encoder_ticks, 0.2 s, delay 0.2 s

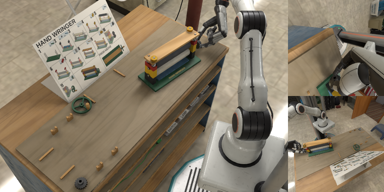R joints 71 49 59 -38 137 57, 347 -501 73, 63 48 -61, -78 39 -50, 5, tips 22 50 176, 23 88 178, 9 64 89, -15 61 79, -31 60 72. Torso joints 410. Camera 212 754 1172, 20 -59 -78, -94 -33 1
2855,2608,2715,1620,3611,2701,5,22,50,176,23,88,178,9,64,89,-15,61,79,-31,60,72,410

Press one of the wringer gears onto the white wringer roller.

2836,2569,2780,1667,3557,2749,0,23,66,171,25,70,172,9,64,89,-15,62,79,-30,59,73,410
